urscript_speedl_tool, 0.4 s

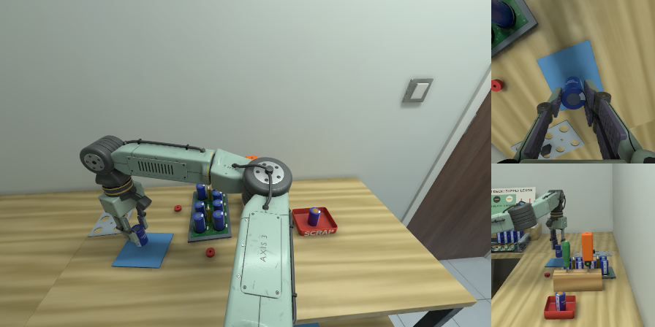R -313 461 392, 0 100 0, -38 0 -93, 33. Base. Camera 553, 0 52 85, 100 0 0

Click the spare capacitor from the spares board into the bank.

speedl(in_tool([0.036, -0.113, -0.145, 0.00, -0.01, -0.93]), a=5)
rq_move(204)
set_base([0.000, 0.000, 0.000])
